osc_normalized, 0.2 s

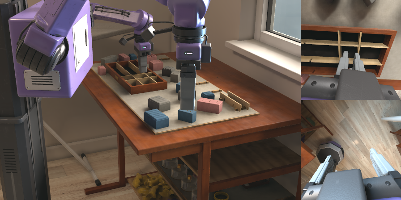R 475 -489 319, 0 0 -100, 0 -100 0, 94. L 280 438 74, 0 0 -100, 35 -94 0, 16. Base. Camera 476 -1411 679, -8 92 -37, 100 9 -1

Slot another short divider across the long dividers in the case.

[0.000, 0.000, 0.000, 0.000, 0.000, 0.000, -1.00, 0.283, -0.175, 0.010, 0.001, 0.000, -0.308, 0.57, 0.000, 0.000, 0.000]
